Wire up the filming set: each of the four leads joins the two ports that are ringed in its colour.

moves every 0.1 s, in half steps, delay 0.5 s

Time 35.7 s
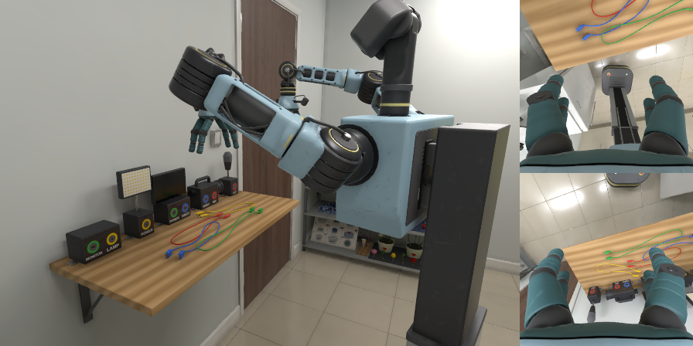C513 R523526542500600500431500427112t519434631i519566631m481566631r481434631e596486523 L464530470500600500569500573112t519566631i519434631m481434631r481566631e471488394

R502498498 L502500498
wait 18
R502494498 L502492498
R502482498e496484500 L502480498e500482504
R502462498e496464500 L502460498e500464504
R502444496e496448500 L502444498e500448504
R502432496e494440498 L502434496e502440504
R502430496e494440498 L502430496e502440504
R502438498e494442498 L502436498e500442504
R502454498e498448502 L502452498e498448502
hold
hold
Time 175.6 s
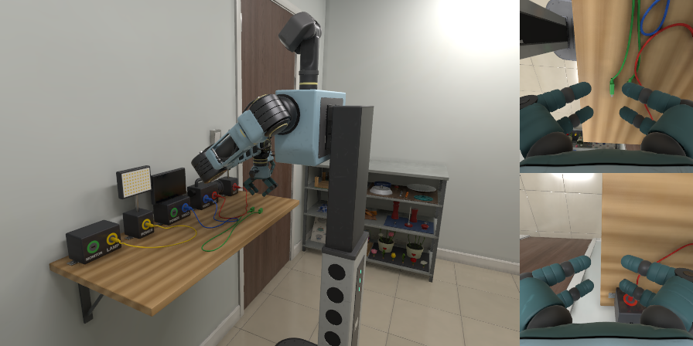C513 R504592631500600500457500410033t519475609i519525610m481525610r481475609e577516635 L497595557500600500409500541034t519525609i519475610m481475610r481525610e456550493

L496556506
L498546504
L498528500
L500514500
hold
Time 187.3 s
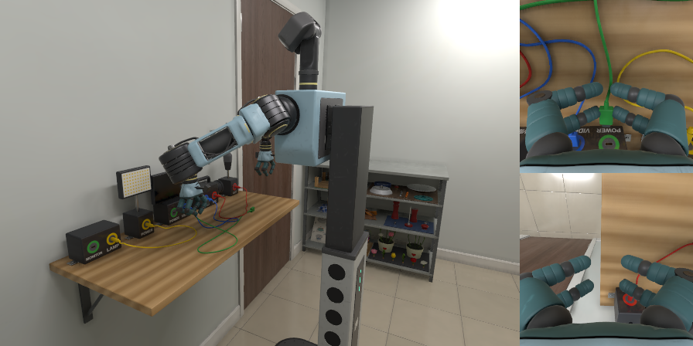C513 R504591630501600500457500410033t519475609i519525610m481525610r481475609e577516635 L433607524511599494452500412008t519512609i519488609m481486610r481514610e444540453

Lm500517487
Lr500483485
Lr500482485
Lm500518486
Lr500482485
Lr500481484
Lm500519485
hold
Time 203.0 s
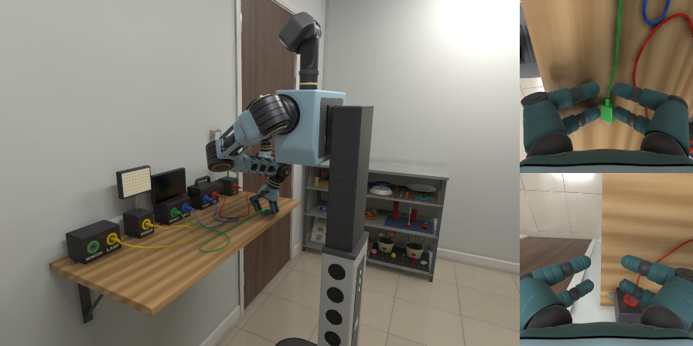C513 R504592631501600500457500410033t519475609i519525610m481525610r481475609e577516635 L497616560462592506417463543014t519515609i519485609m481485609r481517610e463544507

L498508498483494458500m500501500
L498506498488496470500r500497498
hold
Lr500497499
L502504496498500498500
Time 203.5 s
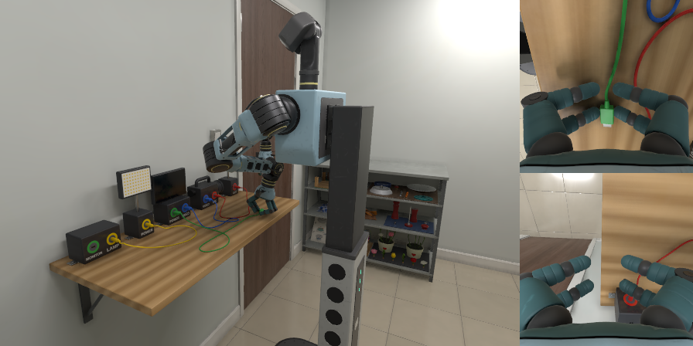C513 R504591631501600500457500410033t519475609i519525610m481525610r481475609e577516635 L496617560479598496411482543014t519515609i519485609m481484609r481517611e461545504

hold
hold
Lt500499500i500501500m500501500r500499500
Lt500496498i500506497m500506497r500494497
Lt500492494i500513491m500513491r500487491
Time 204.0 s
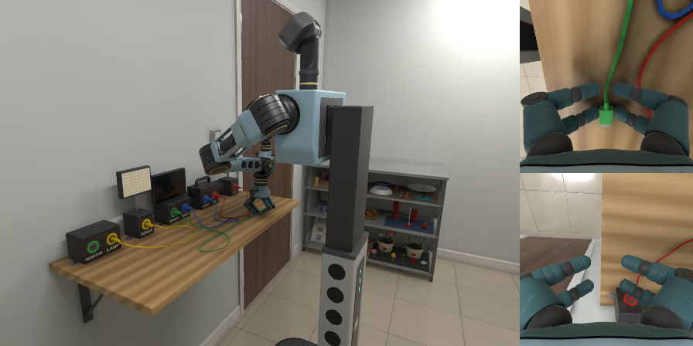C513 R504591631501600500457500410033t519475609i519525610m481525610r481475609e577516635 L496618561495599490409500541014t519515609i519485609m481484609r481516609e460546502

Lt500488490i500518485m500519485r500481485
Lt500491493i500513489m500517486
Lt500497498i500504497m500515489r500485489
Lt500506505i500491507m500502501r500497501
Lm500503502
Li500492506r500496501
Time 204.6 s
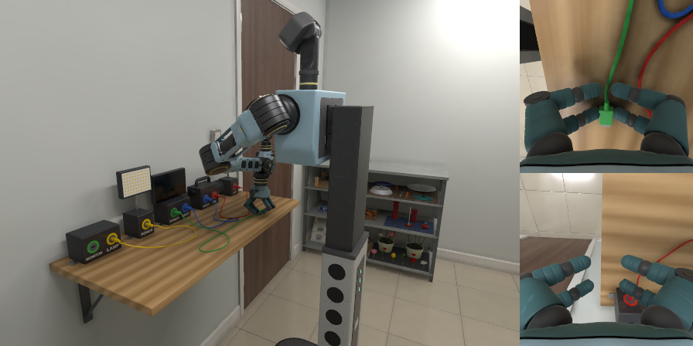C513 R504592631501600500457500410033t519475609i519525610m481525610r481475609e577516635 L496618560495599490409500541001t519509606i519492605m481486608r481515608e460546502

Lr500495500
Lm500505500r500494500
Lr500493499
Lt500499500i500500501m500506499r500493499
L500504496m500507498r500492498
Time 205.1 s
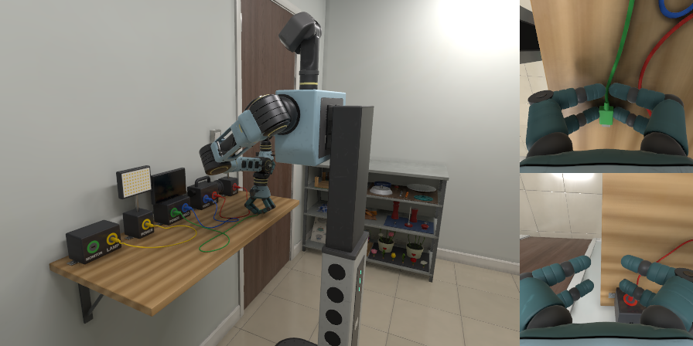C513 R504591630500600500457500410033t519475609i519525610m481525610r481475609e577516635 L496618560495599490409500541007t519512609i519489607m481485610r481515610e460546503

L500496496
L498484496i500501500m500508497r500491497
L496462494498494502500
L492440490498486500500m500509495r500490495
L482422482500466500500m500510494r500490494
L468414470500446500500r500490493
L445422445500428500500m500511493r500490492
L423438421498416500500m500511492r500489491
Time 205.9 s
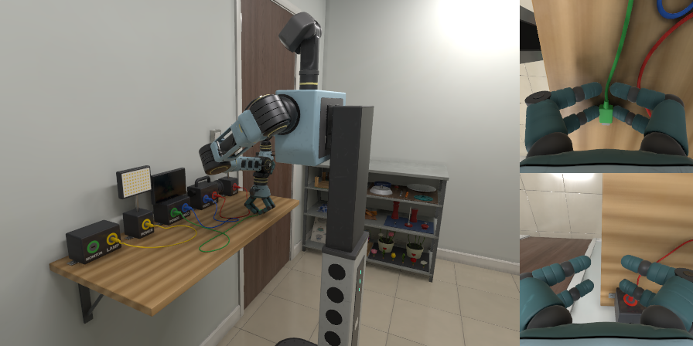C513 R504592631501600500457500410033t519475609i519525610m481525610r481475609e577516635 L496617560495599489409500541008t519512609i519488609m481485612r481515612e459545502

L405452399498410500500m500512492
L397464387498406500500m500512491r500489491
L393470381498408500500m500512491r500488491
L392476377498414500500m500513491r500488490
L392484375498428502500m500513490
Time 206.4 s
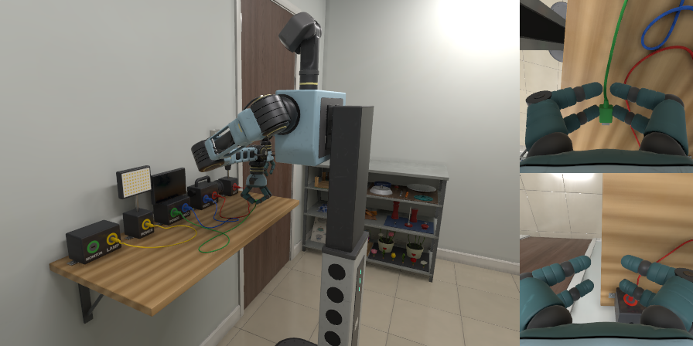C513 R504592631500600500457500410033t519475609i519525610m481525610r481475609e577516635 L490602555499599489401500513008t519512609i519488609m481485612r481514612e451542493

L392490371498440502500r500487489
L392496369498450502500
L392498367498456500500m500514490r500486489
L392500367498460500500m500514489r500486489
L392500369498460500500r500485488
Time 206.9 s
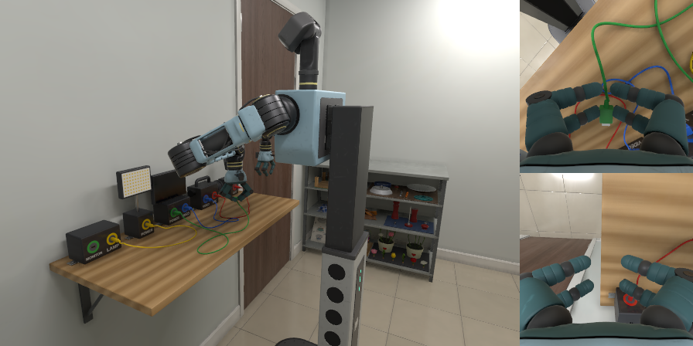C513 R504591630500600500457500410033t519475609i519525610m481525610r481475609e578516635 L470595534506599490411501454008t519512609i519488609m481485611r481515611e442539464

L392500371498460500500
L392500371498462502500m500515488
L394500373498466502500r500484487
L400504375498472502500
L405510381500480502500
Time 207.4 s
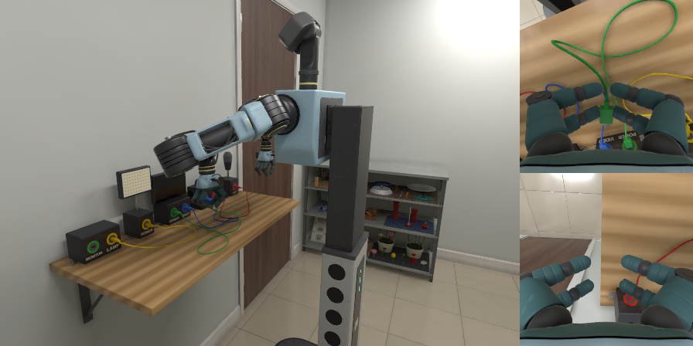C513 R504591630500600500457500410033t519475609i519525610m481525610r481475609e578516635 L448595509509599493431501428008t519512609i519488609m481486610r481515610e446530435

L411516387m500516487r500483486
L415518391
L417520393
L419520393m500517486r500482485
L417522393
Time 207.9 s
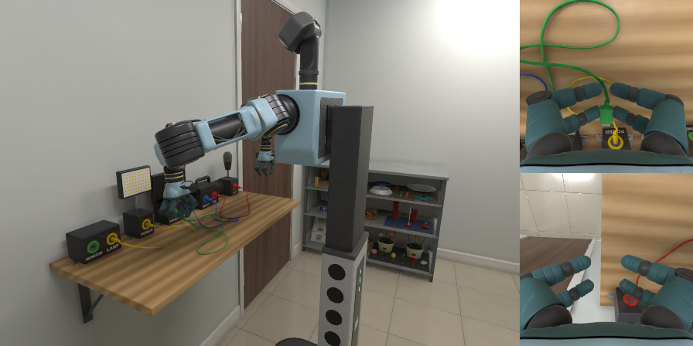C513 R504591630501600500457500410033t519475609i519525610m481525610r481475609e577516635 L427595485511599494449501414008t519512609i519488609m481486610r481515610e454521420

L419522395
L421524405m500517485r500481484
L427530431m500518485e476518530
L434536461
L448536487m500518485r500480484
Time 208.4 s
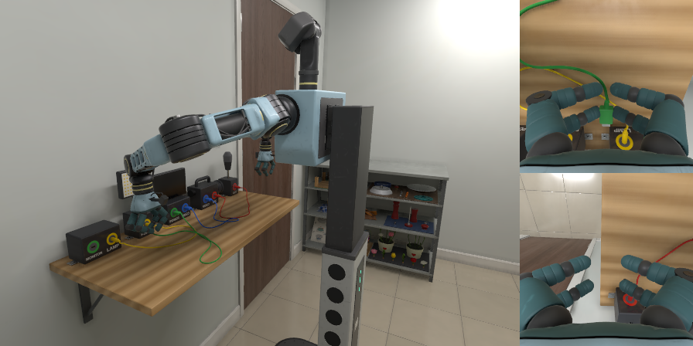C513 R504591630501600500457500410033t519475609i519525610m481525610r481475609e577516635 L410599464511599495452501412008t519512609i519488609m481486610r481515610e457519417

L464530504m500518484r500480483
L480520508m500519484
Lr500479482
hold
Lm500519483
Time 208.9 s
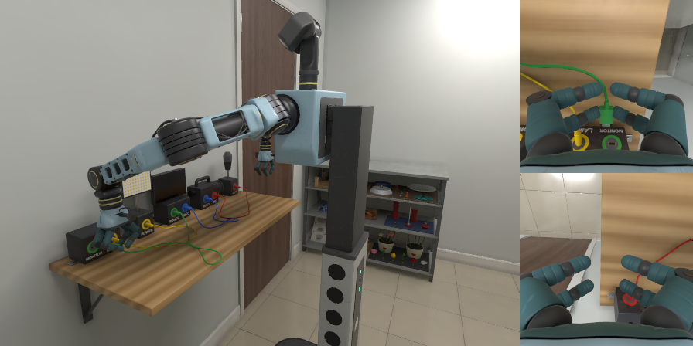C513 R504591630501600500457501410033t519475609i519525610m481525610r481475609e577516635 L395605449511599495453501412008t519512609i519488609m481486610r481514610e453522422

Lm500520483r500479481
Lr500478481
Lm500520482
Lr500478480
L502498502
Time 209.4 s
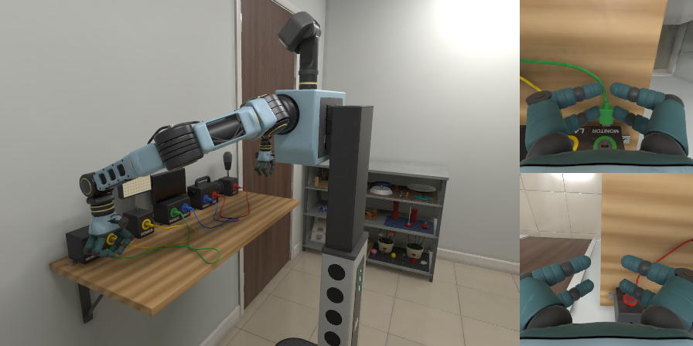C513 R504591630501600500457501410033t519475609i519525610m481525610r481475609e577516635 L391608449511599495452500412008t519512609i519488609m481486610r481514610e451524425

Lm500521482r500477480
L502498502m500521481r500477479
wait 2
L494498506502500504500m500522480r500477478
L486498510504500508500
L474500518506500514500r500476478
L464500522508500516500m500522479
L464500522508500514500
L466500520506500510500m500523479r500476477
L474500516
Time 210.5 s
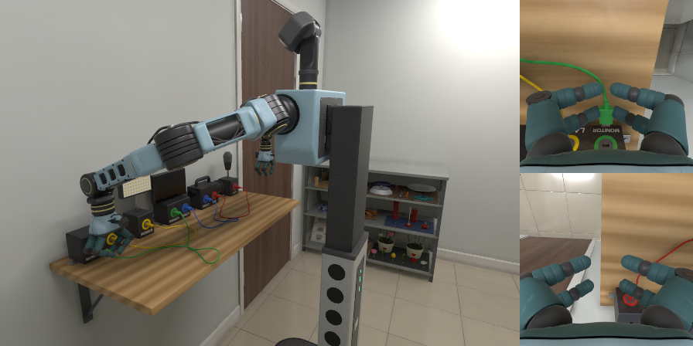C513 R504591630501600500457501410033t519475609i519525610m481525610r481475609e577516635 L391609450510599495452500412008t519512609i519488609m481486610r481514610e451525425

L480500512m500523478
L484498510
L488498508500500502500
hold
Lm500524477
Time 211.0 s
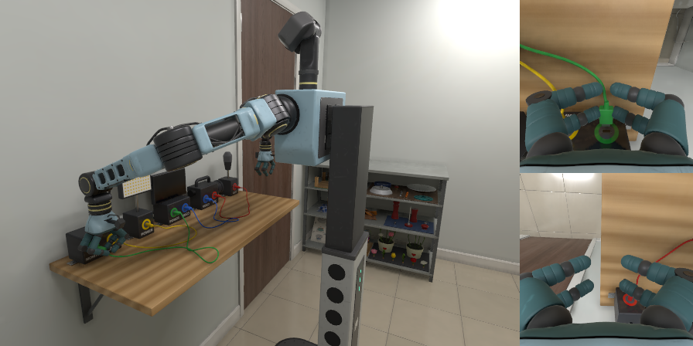C513 R504591630501600500457501410033t519475609i519525610m481525610r481475609e577516635 L384609454502600499452500412008t519512609i519488609m481486610r481514610e449526428

Lr500476476
hold
hold
hold
hold
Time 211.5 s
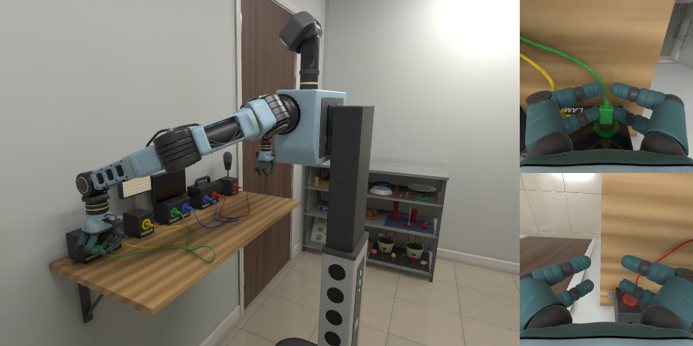C513 R504591630500600500457501410033t519475609i519525610m481525610r481475609e577516635 L382609455501600500452500412008t519512609i519488609m481486610r481514610e448527430

hold
Lm500523476
L494498506
L492498506
L490498508
L488498508
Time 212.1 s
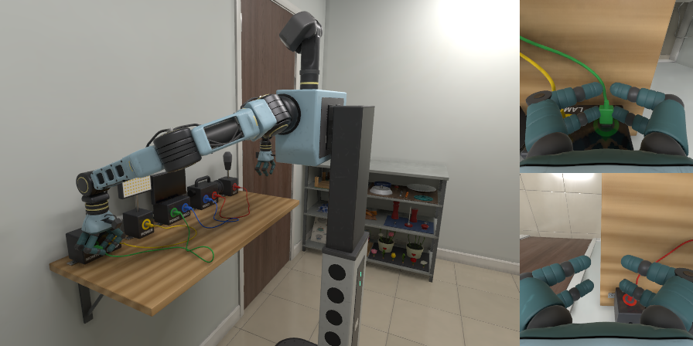C513 R504591630500600500457501410033t519475609i519525610m481525610r481475609e577516635 L381609455500600500452500412008t519512609i519488609m481486610r481514610e448527431

L488498510
L486498510
L486500512
L486500510
hold
hold
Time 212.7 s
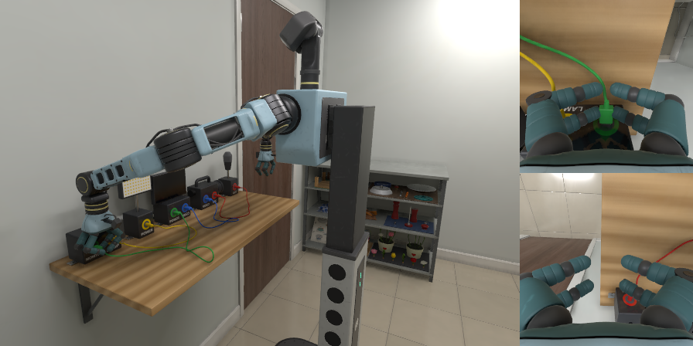C513 R504591630500600500457501410033t519475609i519525610m481525610r481475609e577516635 L381609455500600500452500412008t519512609i519488609m481486610r481514610e448527431

Lm500523476
hold
hold
L494498506t500512500i500488500m500514481r500486481
L496498504t500516503i500484503m500510486r500489486
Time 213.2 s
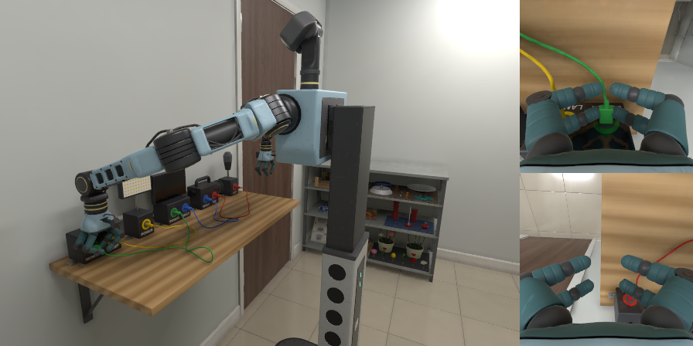C513 R504591630500600500457501410033t519475609i519525610m481525610r481475609e577516635 L380609456500600500452500412008t519512609i519488609m481486610r481514610e447528432

L500498502m500508488r500491487
L502494502m500507491r500493490
Lm500505494r500495493
L502492502m500503496r500497495
Lm500501498r500499498
L502492502m500499500r500501500
L506486500m500497502r500502502
L514476494m500495503r500504503
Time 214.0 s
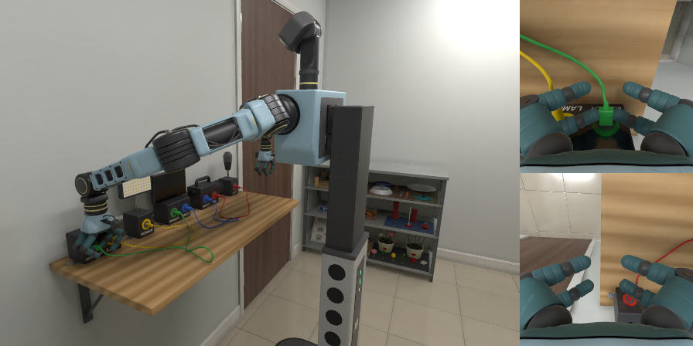C513 R504591630501600500457501410033t519475609i519525610m481525610r481475609e577516635 L380610456500600500452500412038t519527612i519473612m481485605r481515606e447527432

L534462484m500492505r500505503
L554448471m500491505r500507504
L581436457m500492504r500508504
L601428445
L613418441
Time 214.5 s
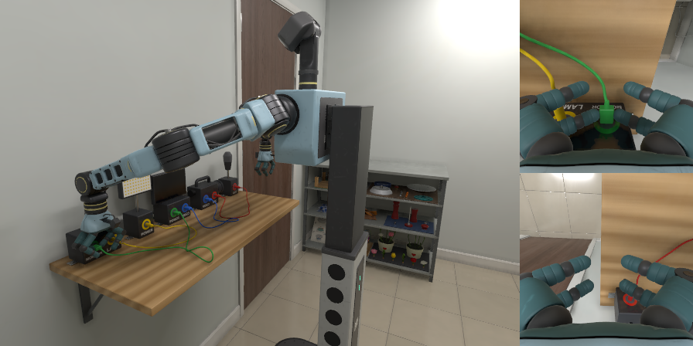C513 R504591630501600500457501410033t519475609i519525610m481525610r481475609e577516635 L380608456500600500452500412039t519527612i519472612m481483606r481518606e448526430

L613410443r500502501
L597416451
L578432461
L550456477
hold
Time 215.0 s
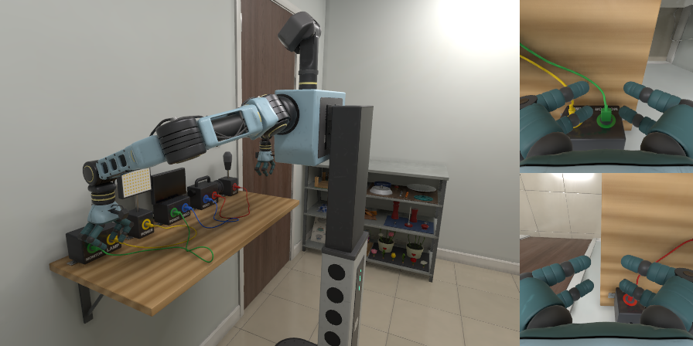C513 R504591630501600500457501410033t519475609i519525610m481525610r481475609e577516635 L392598449499600499452499412039t519527612i519472612m481473611r481526611e459515414

L512490494
hold
hold
hold
hold
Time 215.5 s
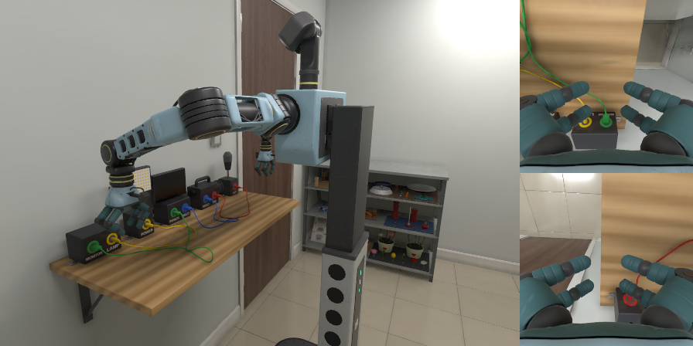C513 R504591630501600500457500410033t519475609i519525610m481525610r481475609e577516635 L408584441499600499452499412039t519527612i519472612m481473612r481527612e471504405

hold
hold
hold
hold
hold
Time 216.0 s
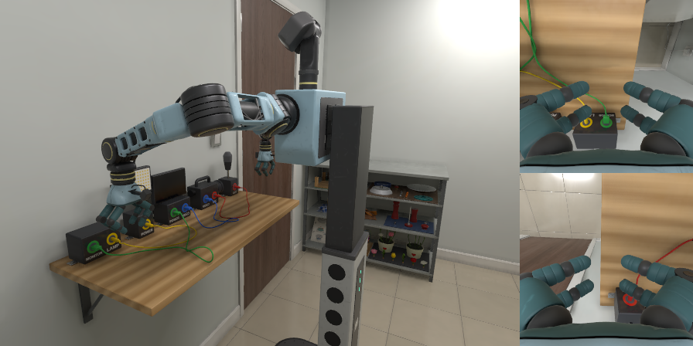C513 R504591630501600500457501410033t519475609i519525610m481525610r481475609e577516635 L409583441500600500452500412039t519527612i519472612m481473612r481527612e472503405

hold
hold
hold
hold
hold
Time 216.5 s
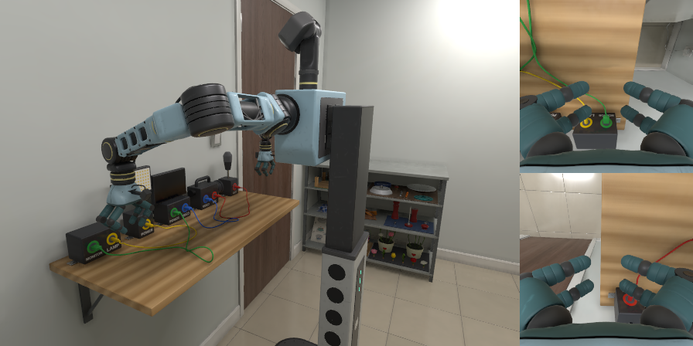C513 R504591630501600500457501410033t519475609i519525610m481525610r481475609e577516635 L409583441500600500452500412039t519527612i519472612m481473612r481527612e472503405

done
